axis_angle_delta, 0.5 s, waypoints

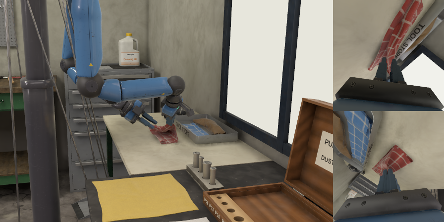R 409 -79 893, 9 60 -80, -66 -56 -50, 2. L 356 11 860, 78 -22 -58, 62 33 71, 15. Base. Camera -31 -1522 1289, 27 93 -23, 96 -28 1

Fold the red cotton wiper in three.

right position: 0.0 0.0 0.0; rotation: -0.67 0.71 -0.22 0.1; gripper: 0.0
left position: 1.3 -1.3 -0.8; rotation: -0.93 0.09 0.35 7.1
base: 0.0 0.0 0.0
